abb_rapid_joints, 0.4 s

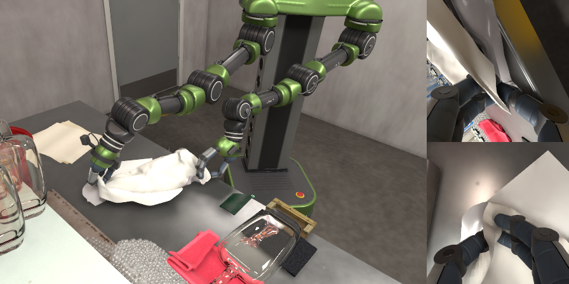R joints 40 69 33 -12 -60 164, 638 -779 798, -22 -30 -93, -87 50 4, 0, tips 0 -4 146, 12 5 148, -12 5 147. L joints -55 70 22 -18 -73 -20, 592 -473 777, 43 -70 -57, 14 68 -72, 0, tips 0 6 143, 12 -8 147, -12 -4 146. Torso joints 335. Camera 1350 -570 1403, -83 13 -55, 11 99 7
T_ROB_R: MoveAbsJ [39.8,69.1,32.7,-11.7,-60.4,163.7], vmax, fine, tool0;
T_ROB_R: g_MoveTo 0.0;
T_ROB_R: Set_thumb [0.0,-4.0,145.9];
T_ROB_R: Set_index [11.5,4.6,147.8];
T_ROB_R: Set_middle [-11.5,4.6,146.9];
T_ROB_L: MoveAbsJ [-55.3,70.1,21.7,-17.6,-72.7,-20.0], vmax, fine, tool0;
T_ROB_L: g_MoveTo 0.0;
T_ROB_L: Set_thumb [0.0,5.6,143.3];
T_ROB_L: Set_index [11.5,-7.6,146.7];
T_ROB_L: Set_middle [-11.5,-3.5,146.2];
Set_torso [335.0];

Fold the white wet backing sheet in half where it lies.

T_ROB_R: MoveAbsJ [39.7,67.9,35.1,-11.7,-61.4,163.6], vmax, fine, tool0;
T_ROB_R: Set_thumb [0.0,13.0,136.6];
T_ROB_R: Set_index [11.5,-10.7,140.3];
T_ROB_R: Set_middle [-11.5,-7.6,141.2];
T_ROB_L: MoveAbsJ [-54.7,69.9,23.7,-13.1,-76.1,-17.1], vmax, fine, tool0;
T_ROB_L: Set_thumb [0.0,-4.0,137.9];
T_ROB_L: Set_index [11.5,2.8,141.3];
T_ROB_L: Set_middle [-11.5,6.9,141.0];
